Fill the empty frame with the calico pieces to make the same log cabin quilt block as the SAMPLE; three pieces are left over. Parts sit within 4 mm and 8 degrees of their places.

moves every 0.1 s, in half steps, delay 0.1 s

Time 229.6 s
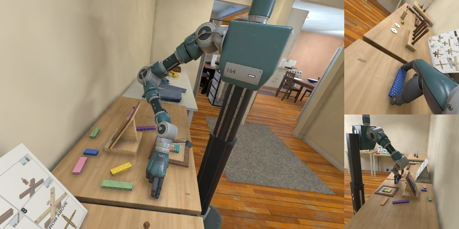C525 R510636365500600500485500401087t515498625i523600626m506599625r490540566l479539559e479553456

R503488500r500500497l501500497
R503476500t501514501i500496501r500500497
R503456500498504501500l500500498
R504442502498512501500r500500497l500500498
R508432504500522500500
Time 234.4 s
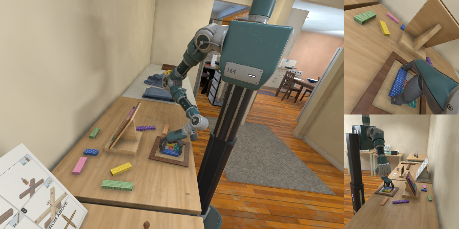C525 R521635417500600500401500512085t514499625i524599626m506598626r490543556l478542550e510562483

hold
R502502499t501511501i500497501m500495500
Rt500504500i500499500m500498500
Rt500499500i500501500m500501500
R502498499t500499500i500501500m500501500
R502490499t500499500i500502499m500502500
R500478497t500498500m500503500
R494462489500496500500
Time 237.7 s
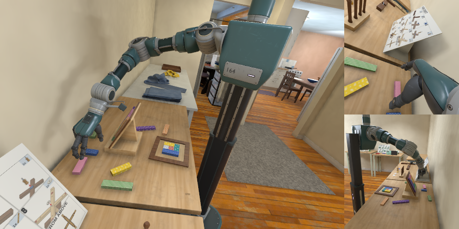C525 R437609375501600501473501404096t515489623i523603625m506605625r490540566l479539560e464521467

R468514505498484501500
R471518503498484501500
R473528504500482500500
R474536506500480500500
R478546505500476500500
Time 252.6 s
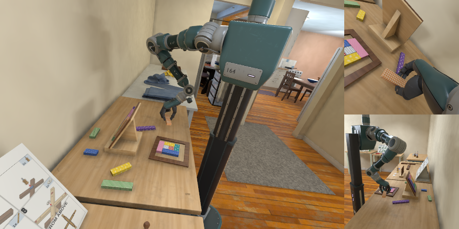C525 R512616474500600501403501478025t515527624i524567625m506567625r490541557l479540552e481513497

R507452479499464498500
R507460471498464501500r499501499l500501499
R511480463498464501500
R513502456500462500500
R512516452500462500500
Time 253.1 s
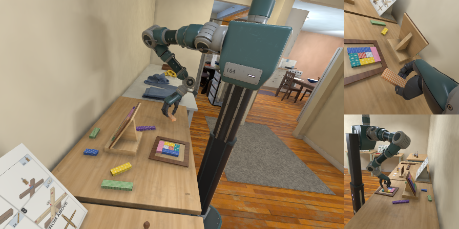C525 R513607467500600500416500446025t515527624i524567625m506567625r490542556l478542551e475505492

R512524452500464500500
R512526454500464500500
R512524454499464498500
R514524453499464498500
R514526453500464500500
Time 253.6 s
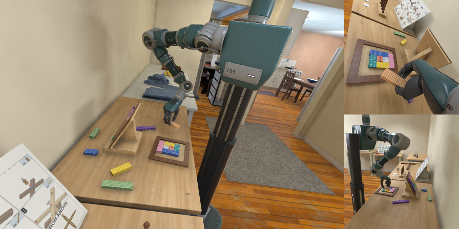C525 R516613455500600500439500421025t515527624i524567625m506567625r490542556l478542551e475507493

R513526456500464500500
R513528456500464500500
R512532460500464500500
R509536467502464499500
R507536477500468497500
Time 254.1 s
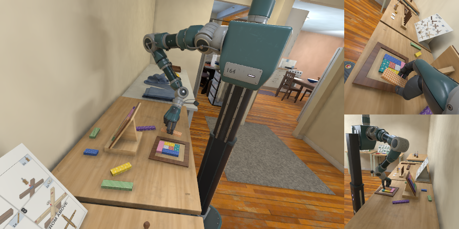C525 R519621444500600501469500405025t515527624i524567625m506567625r490542556l478542551e477512493

R505534483499474498500
R504526492500482500500
R503516497500488500500
R502508499500494500500
hold
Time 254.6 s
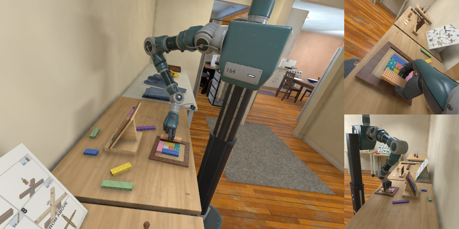C525 R520628441500600500488500401025t515527624i524567625m506567625r490542556l478542551e478516493

hold
hold
R502510493
R501518489498502501500
R501518492
R501512494
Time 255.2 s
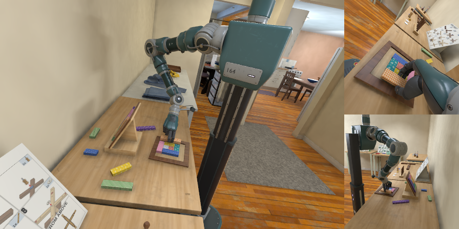C525 R520631440500600500488500401025t515527624i524567625m506567625r490542556l478542551e479519494

R501506492497500500500
R500504490493500501500
R499504493486500501500
R500506497481500502500
R503506503480500503500
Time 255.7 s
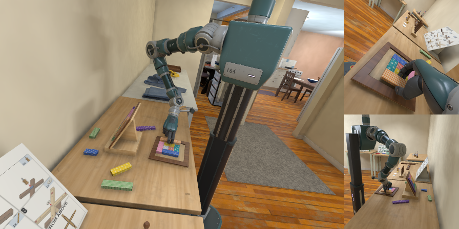C525 R520633438499600492488492401025t515526624i524566625m506567625r490542556l478542551e481521494

R503506503481500502500
R503504503487500500500
R503504500
hold
hold
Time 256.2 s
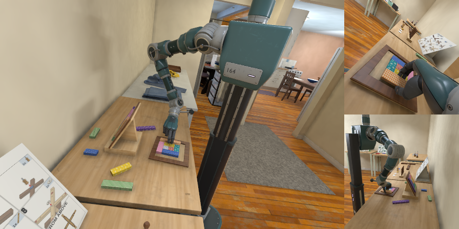C525 R520633439498598480488480403025t515527624i524566625m506567624r490542556l478542551e483523496

R502500499500500500500
hold
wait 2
R502500499503500500500t501512497i499495499m500496499r500501500
R502502499t501505499i500498500m500498500
Rt500499500i500501500m500501500r500499500
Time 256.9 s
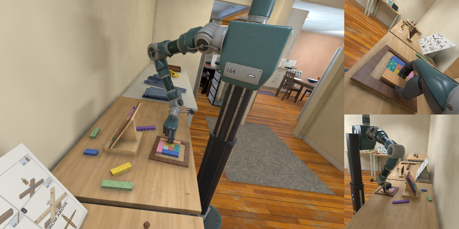C525 R520633439498598481488480403025t515527624i523566625m506567625r490542556l478542551e483523496

R502500499i500501500r500499500
R503492497t500498500i500502500m500502500
R502478496t500498500i500502500m500503500
R502462486t500496500i500504500m500504500
R500450472t500498500i500502500m500502500r500500503l500499501
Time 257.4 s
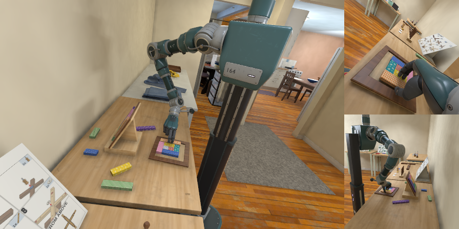C525 R520631439498598481488481403030t515524624i524568625m506569625r490542556l478542551e482522496

R502448442502498499500t500495500i500505500m500504500r500499504l501498505
R502454416505496496500r500499508l500499504
R501464402505496496500t500497500m500503500r500499506l501498504
R498474399505496496500i500502500l501499504
R496482406505496496500r500500502l501499504
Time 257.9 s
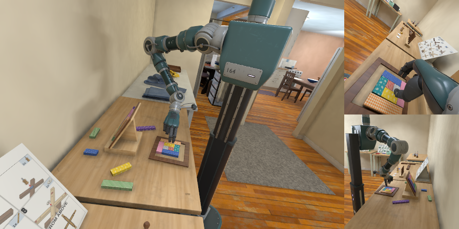C525 R520619422500599484490484402040t515519624i524574625m506574625r490540563l478540555e478517493

R493484411503496497500r500500502l500500502
R491486415503496497500l500500502
R485486417503496497500
R477486416505496496500
R468486415505498496500
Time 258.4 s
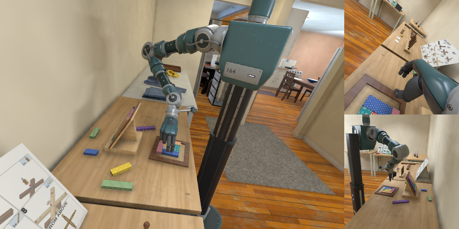C525 R517615399504599487493487401042t515518624i524575625m506575625r490540566l479539559e477526487

R458484419505498496500
R446484423505496496500e469496448
R437484430503496497500e466484448
R429484437503498497500e469480455
R425486445505498496500e474478462
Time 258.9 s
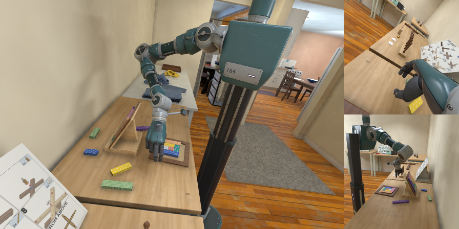C525 R506611380507599491496491400042t515518624i524575625m506575625r490540566l479539560e469528473

R424488450505496496500
R427496456505496496500
R429504459503496497500
R433518464503498497500
R438534468503498497500
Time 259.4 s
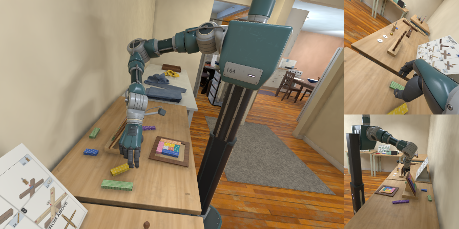C525 R483609365511599496500496400042t515518624i524575625m506575625r490540566l479539560e463523462

R450554476504496499500
R461568483504496499500
R477570490503498497500
R489564496502498499500
R500550500503498500500
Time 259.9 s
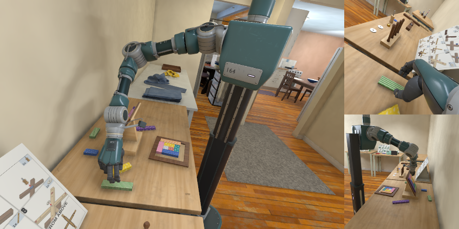C525 R470622359513599499502499400042t515518624i524575625m506575625r490540566l479539560e462528449

R503532500
R503514500
R503504500500500500500
hold
hold
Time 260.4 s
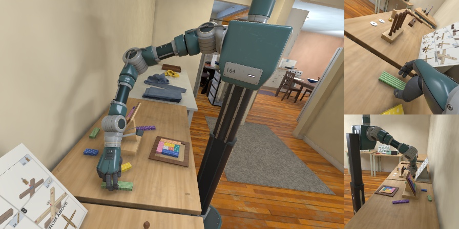C525 R469632359514599501503501400042t515518624i524575625m506575625r490540566l479539560e464533446

hold
hold
R506496501
hold
hold
R504498502
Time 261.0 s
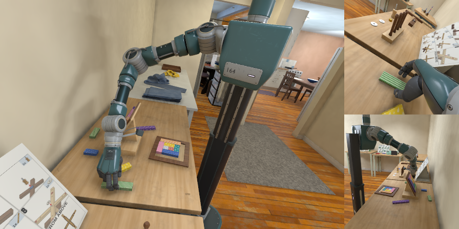C525 R469632359514599501503501400042t515518624i524575625m506575625r490540566l479539560e464533446

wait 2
R506504501
R506510501498500501500
R506514501
R504514499t500503500i500498500m500498500
R504512499t500505500i500492500m500496500
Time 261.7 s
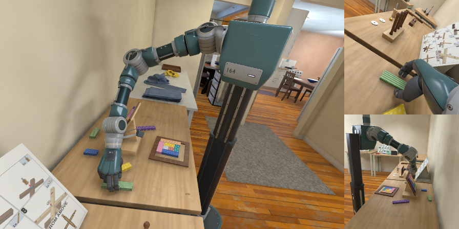C525 R469634359514599500503500400042t515518624i524575625m506575625r490540566l479539560e464534446

R506508501t500505500i500491500
Rt500504500i500496500m500496500
R503500500t500504500i500497500m500496500
Rt500504500i500498500m500496500
Rt500501500i500501500m500499500
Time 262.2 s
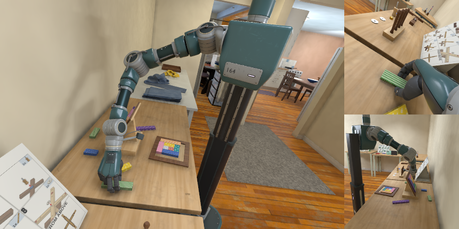C525 R470636359514599500503500400030t515524624i524568625m506570625r490540566l479539560e465536445

Rt500504499i500498500m500499500r500500499l500500499
Rt501510498i499495499m500497499r500500497l501500497
R506496501t501514496i499493498m500495498
R504486502t501512497r500500497
R503472500t501513497i499492498m500493498r500500497l501500497e488480504
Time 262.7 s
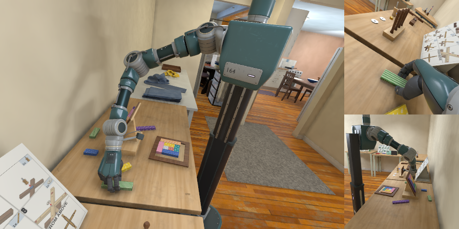C525 R470636359514599500503500400025t515527624i523567625m506567625r490540563l479539557e465536445

R506454501500496500500e485468510
R507434502500490500500r500500497e484462518
R512412508500480500500r500501497l500500498
R520400515500472500500
R533402525502468499500
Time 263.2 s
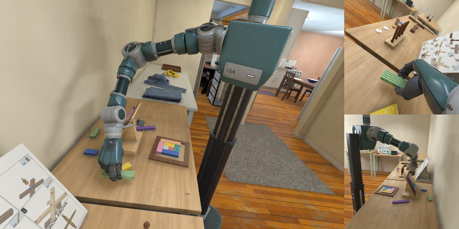C525 R471619360513599501514500401025t515527624i523566625m506567625r490540559l479539554e461527449

R546412538502466499500r500501498l500501498
R561434554500464497500
R571456566500464497500
R579478573502466499500r499501499l500501499
R580490574500466500500
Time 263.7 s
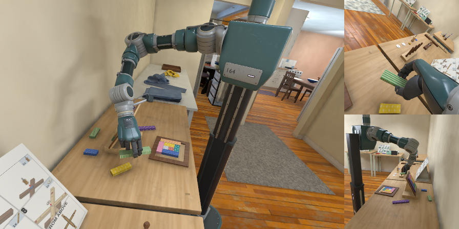C525 R485601374512599506544500410025t515527624i523566625m506567625r490541557l479540552e461516462

R583500577502466499500e506480533
R581500576502466499500e506482526
R582500573500466497500
R583502575500466497500
R581500576502466499500
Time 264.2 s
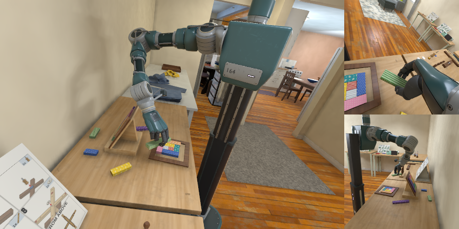C525 R506601394510599509570500428025t515527624i523566625m506567625r490542556l478541551e463512470

R581500576500466500500
R581504576500466500500
R581510576502466499500
R576524572502466499500
R571542566500466500500
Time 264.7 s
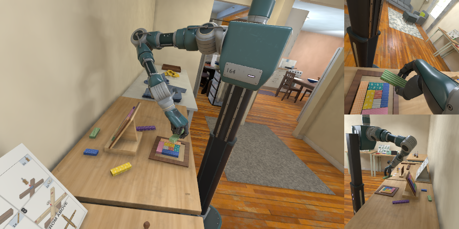C525 R527603414506599512589500454025t515527624i523566625m506567625r490542556l478541551e465512475

R557566552500468500500e501550469
R543582537502468499500
R526584523500470500500
R516574513500476500500
R507554505500482500500
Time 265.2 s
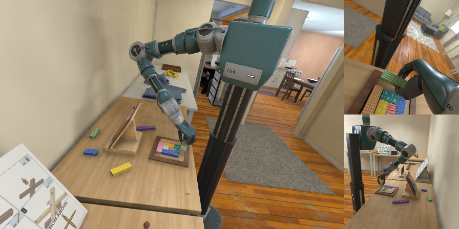C525 R538623425503599513598500481025t515527624i523566625m506567625r490542556l478541551e465526466

R504536502500488500500
R503518500
hold
hold
R505502503
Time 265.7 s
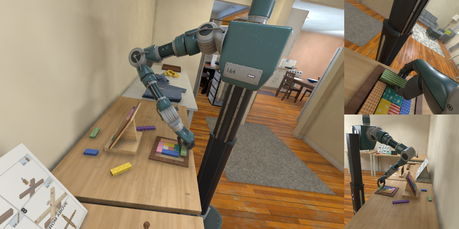C525 R539630425502599514599500488025t515527624i523566625m506567625r490542556l478541551e467532461

R507506505501500502500
R504508505
R500508500
R493506501500502503500
R488502502501502507500
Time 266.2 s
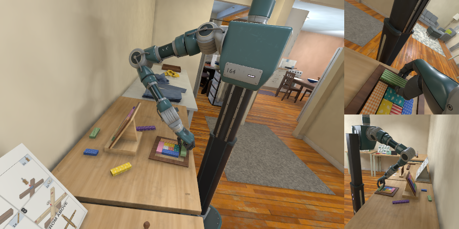C525 R539631426501599514599500488025t515527624i523566625m506567625r490542556l478541551e467533461

R494502502500500513500
R503504500501498517500
R507504499502498519500
R507504499502500519500
hold
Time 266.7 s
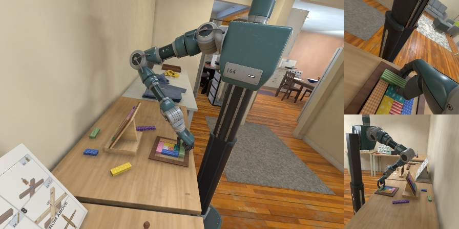C525 R537632426488598515598514489025t515527624i523566625m506567625r490542556l478541551e468535461

hold
R503500500498500501500
hold
hold
hold
hold
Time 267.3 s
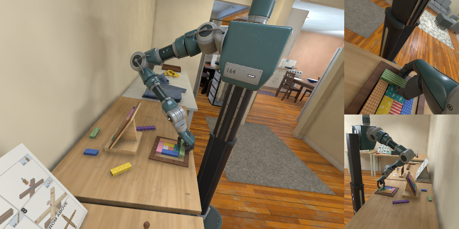C525 R537633426485598515598517488025t515527624i523566625m506567625r490542556l478541551e469536461

R500502500
hold
hold
Rt501510498i500494499m500495499r500501499l500501500
R500500500502500499500t500503500i500498500m500498500r500501500l500501500
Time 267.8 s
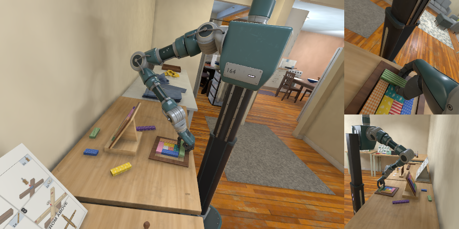C525 R537633426485598515598517488025t515527624i523566625m506567625r490542556l478541551e468536461

Rt500499500i500501500m500501500r500499500l500499500
R503498500t500498500r500499500l500499500
R503490500500500503500i500502499m500502499
R504478502t500498500i500502500m500502500
R506462511500502500500t500496500i500505500m500504500r500500502l501500501
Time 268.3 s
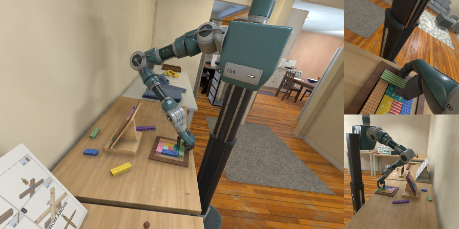C525 R537632426485598516598517488029t515525624i524568625m506569625r490542556l478541551e468536461

R506446523499506498500t500497500i500503500m500502500r500499504l501498503
R505438547497514497500t500495500i500505500m500505500l501499505
R508436571496520498500r500499506l501499503
R509440585496522498500l501500502
R510446592497524497500r500500504l500500502
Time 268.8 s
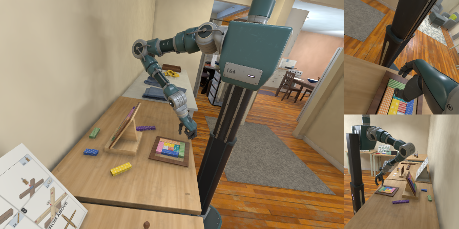C525 R538618436488598515596515479039t515520624i524574625m507574625r490540561l478539555e467523474

R508450593497524497500r500500502l500500502
R504454592496522498500r500500502
R502460588496522498500l501500502
R498466587496520498500
R492468589497520500500r500500501
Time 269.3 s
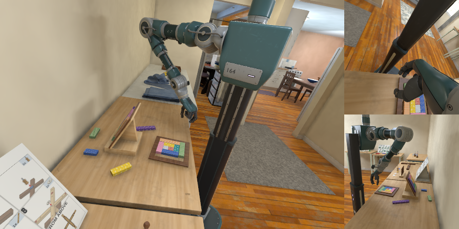C525 R539604463494599514589512456042t515519624i524575625m507575625r490540565l479539558e471495489

R483470591497522500500l500500501
R466478586496522498500
R446488577496522498500e543438522
R422508547496524498500e512472503
R407524515496524498500
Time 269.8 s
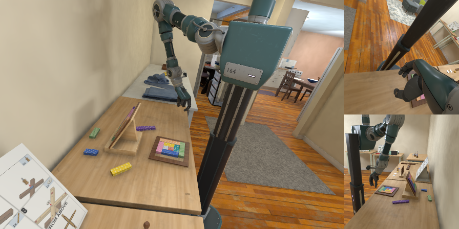C525 R529599485497599511578509438042t515519624i524575625m507575625r490540566l479539559e484472498

R403536491496522498500
R406542478496524501500
R411544469497524503500
R413544465497524503500
R414546464496522501500
